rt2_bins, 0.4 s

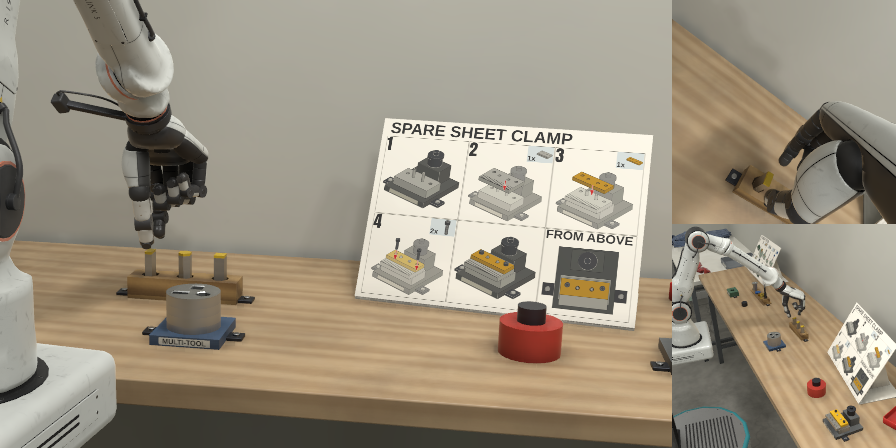R 672 69 104, -1 -1 -100, 99 11 -1, 22, tips 22 36 177, 22 97 178, 9 62 105, -14 57 93, -30 56 84. Camera -762 -576 479, 95 24 -23, 25 -97 2

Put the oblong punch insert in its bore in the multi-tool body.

0 127 132 107 128 128 128 236 128 135 128 128 121 128 128 128 128 128 128 128 128 128 128
